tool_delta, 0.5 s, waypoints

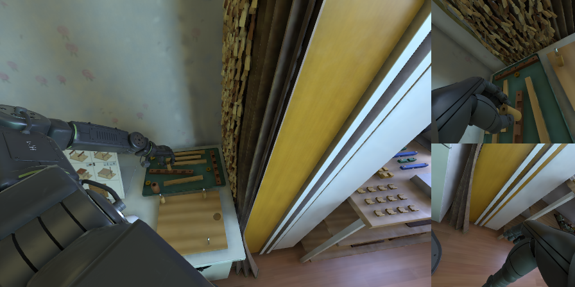R 312 862 -93, -3 100 -9, 31 10 94, 81, tips 13 -10 103, 18 89 104, 3 90 105, -11 90 102, -24 88 86. L -213 604 481, -2 100 1, -81 -1 -58, 9, tips 13 -27 104, 21 -50 105, 6 -48 105, -8 -35 47, -19 -35 42. Base. Head 35 45. Camera 1492, 0 70 71, 100 0 0

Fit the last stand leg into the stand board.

R500500500500500501500 L671506501501502588491t501485495i498508497m499508497r500500500l500500500 B500500500 E499500
